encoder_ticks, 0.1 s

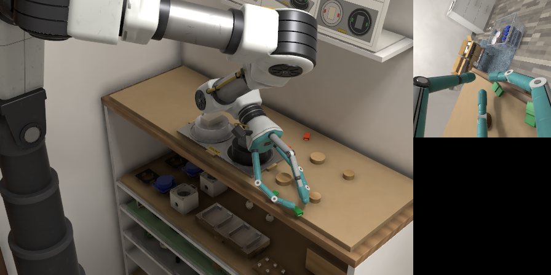R joints 75 36 -127 102 69 -116 6, 394 -420 913, -25 -87 -42, 11 40 -91, 25, tips 0 -19 200, 16 9 200, -16 10 199. Torso joints 496. Base. Camera -375 -1000 1688, 56 63 -55, 74 -67 -2
2897,2453,608,3212,2838,731,2118,25,0,-19,200,16,9,200,-16,10,199,496,0,0,2048

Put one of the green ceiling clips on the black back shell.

2895,2453,608,3209,2836,736,2119,25,0,-19,200,16,10,199,-16,10,199,496,0,0,2048
